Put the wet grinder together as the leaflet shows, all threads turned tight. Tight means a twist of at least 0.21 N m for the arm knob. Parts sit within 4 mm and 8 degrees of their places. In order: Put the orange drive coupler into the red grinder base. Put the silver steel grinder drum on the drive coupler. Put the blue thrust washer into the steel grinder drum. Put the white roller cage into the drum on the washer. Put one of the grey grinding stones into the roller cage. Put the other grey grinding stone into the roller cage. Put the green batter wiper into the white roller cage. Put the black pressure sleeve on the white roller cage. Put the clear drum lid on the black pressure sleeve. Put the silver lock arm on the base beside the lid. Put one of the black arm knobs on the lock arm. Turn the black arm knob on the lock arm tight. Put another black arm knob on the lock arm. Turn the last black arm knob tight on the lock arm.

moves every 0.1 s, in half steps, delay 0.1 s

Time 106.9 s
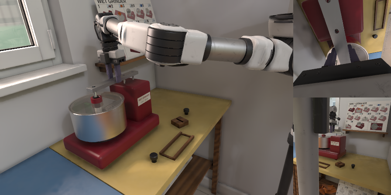C523 R465561446501600500579499439036e513516371

R500518500
R502518500
R502516500
R502510500
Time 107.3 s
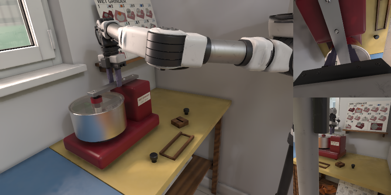C523 R465565446501600500579500439036e512518370

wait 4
R500500500500500500512
hold
hold
hold
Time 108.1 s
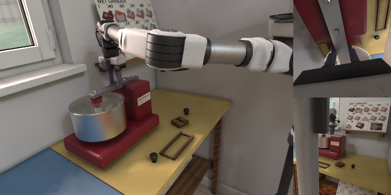C523 R465566446501600500579500439036e512519370

hold
hold
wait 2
R500478498
R505458494500496500500
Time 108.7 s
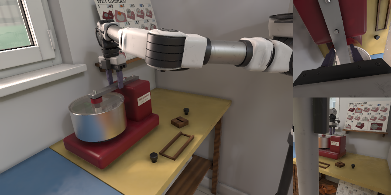C523 R465566446501600500579500439048e512519370

R524456482500478500500
R545470466500456500500
R559488449500440500500
R564504444500432500500
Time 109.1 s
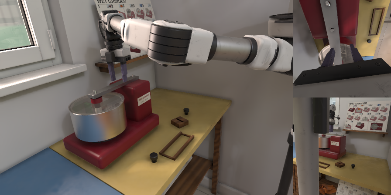C523 R471558441500600500590500457048e514515365

R560522439500428498500
R554536439500428498500
R546548438500428498500
R538556439500428498500e531520431
